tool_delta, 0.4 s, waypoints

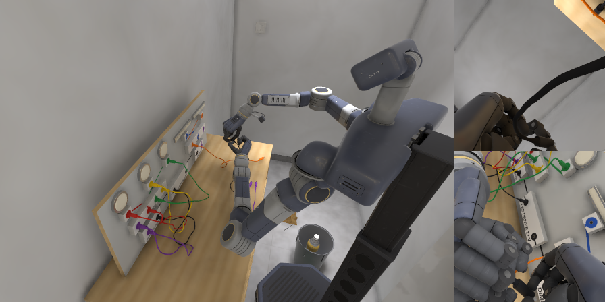R 36 688 1018, -10 98 15, -82 0 -58, 1, tips 18 35 106, 18 57 108, 7 45 63, -10 43 56, -22 42 51. L 53 666 999, -56 -18 81, -82 0 -57, 11, tips 18 -28 107, 18 -66 108, 6 -43 74, -10 -40 66, -21 -39 60. Base. Camera 878, 1 59 80, 100 -2 0

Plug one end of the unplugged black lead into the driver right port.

R500500500500500500499t501504498i501494497m500500500r500500500l501499501 L511499512498503500492t500495500i501505500m500499500r500500500l501500500 B500500500
